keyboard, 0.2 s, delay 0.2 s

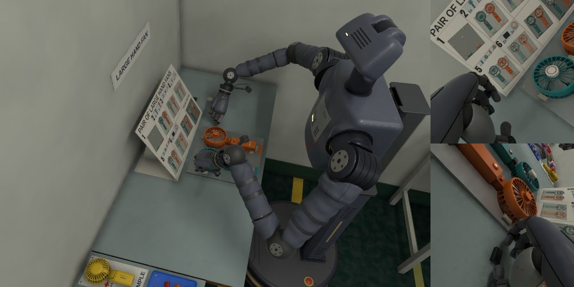R 80 1160 1129, -21 98 1, -20 -3 -98, 20, tips 17 22 106, 17 71 108, 7 43 74, -10 40 66, -21 39 60. L 29 1032 737, -2 100 2, 82 3 -57, 21, tips 17 -22 107, 17 -72 108, 6 -43 74, -10 -40 66, -21 -39 60. Base. Camera 1169, 4 76 64, 100 -6 0

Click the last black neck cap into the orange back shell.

R> d1 f1
